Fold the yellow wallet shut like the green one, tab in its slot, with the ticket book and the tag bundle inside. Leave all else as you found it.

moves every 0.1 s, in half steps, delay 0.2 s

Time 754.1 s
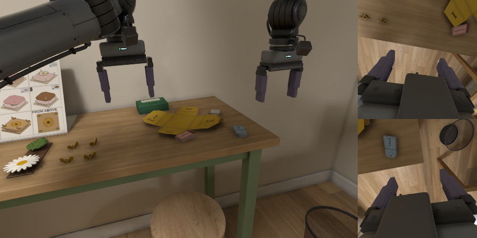C523 R567548389500600500597500525094e609450337 L467537370500600500597500525094e426511295

hold
R500494500 L500494500
R500482500e500482500 L500482500e500482500
R500464500e500464500 L500464500e500464500
R502452501e500454500 L502452501e500456500
R500450500e501456498 L500450500e501458503
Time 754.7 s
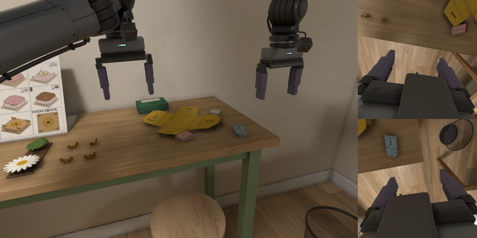C523 R567545389500600500597500525094e609448337 L467534370500600500597500525094e426510296

R500456500e500458500 L500456500e501458503
R500460500e500460500 L500460500e500458500
R500462500e500460500 L500462500e500458500
R500470500e499462502 L500470500e499460497
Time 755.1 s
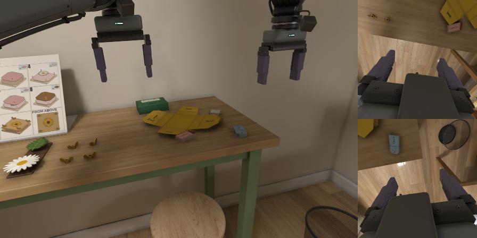C523 R567535389500600500597500525094e609439337 L468524370500600500597500525094e426500296

R500484500e496478503 L500484500e500474496
hold
hold
hold
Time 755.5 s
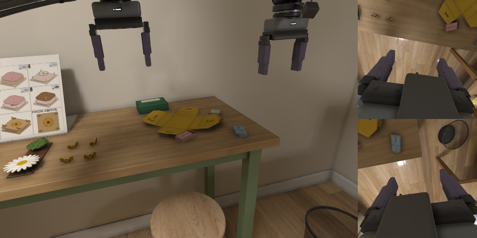C523 R567530389500600500597500525094e609431337 L468518370500600500597500525094e426492295

hold
hold
B504502496
B511506486
B521512474
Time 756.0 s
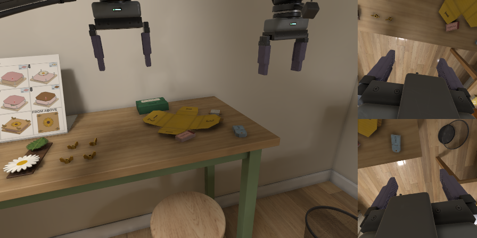C523 R567530389500600500597500525094e609431337 L468518370500600500597500525094e426492295

B531517464
B539521455
B546524446
B551527439
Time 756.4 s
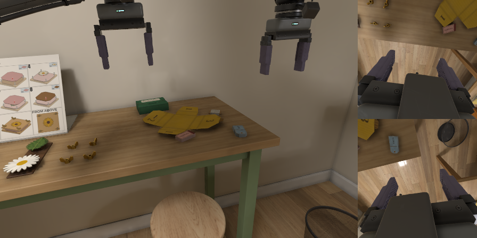C523 R568530389500600500598500519094e606431335 L468519377500600500598500518094e421492306

B555529434
R499500502 B558529431
B559529430
B558529432
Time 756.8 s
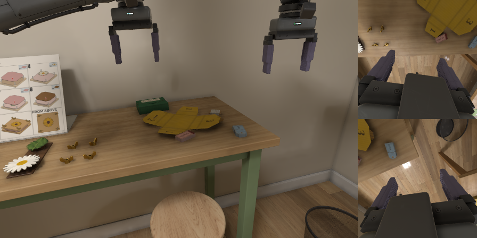C523 R572530390500600500600500501094e600431329 L471518396500600500600500500094e412492335

B555528435
B551526440
B545524446
B537520455
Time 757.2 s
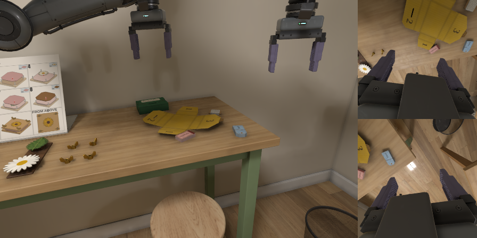C523 R576530391500600500598500480094e591431325 L479518418500600500598500480094e408492369

B529516465
B521511475
B511506486
hold
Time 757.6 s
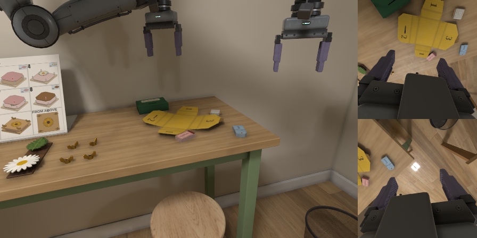C523 R579530390500600500594500466094e584431323 L487518431500600500594500466094e410492393

hold
hold
hold
hold
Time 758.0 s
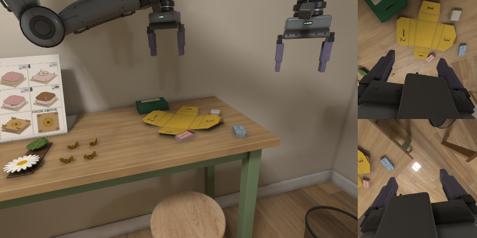C523 R580530390500600500593500464094e583431323 L489518432500600500593500464094e411492397

hold
R483502503506496501460 L505506480507506495460
R466508506513490502460 L509514458516514490460
R452522503518484500460 L511534436520518487460
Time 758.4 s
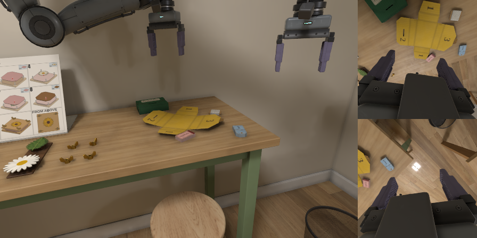C523 R580530390500600501593500464094e583431323 L489518432501600501593500463094e411492397

R442532509523482498500 L516552430522522486500
R432546511526482497463 L517568428521524488500
R429558512526480497500 L517580428520526490462
R429564512525480494500 L516586430518526491500
